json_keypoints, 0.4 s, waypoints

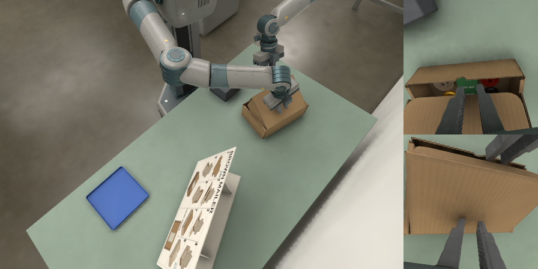R 707 74 124, 0 34 -94, -1 94 34, 22. L 575 110 113, 40 -9 -91, -1 99 -11, 22. Base. Camera 1050 -484 1000, -42 21 -88, 52 85 -5
{"right": {"points": [707.2, 32.9, 236.8, 706.8, 54.5, 116.9, 706.5, 93.6, 131.2]}, "left": {"points": [526.8, 121.0, 222.0, 575.1, 130.7, 110.6, 575.6, 89.2, 115.0]}, "base": [0.0, 0.0, 0.000]}

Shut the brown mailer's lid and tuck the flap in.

{"right": {"points": [701.7, 32.3, 221.5, 701.0, 53.9, 101.7, 700.7, 93.1, 116.0]}, "left": {"points": [513.1, 136.6, 225.4, 561.5, 146.1, 114.1, 562.0, 104.7, 118.6]}, "base": [0.0, 0.1, 0.000]}
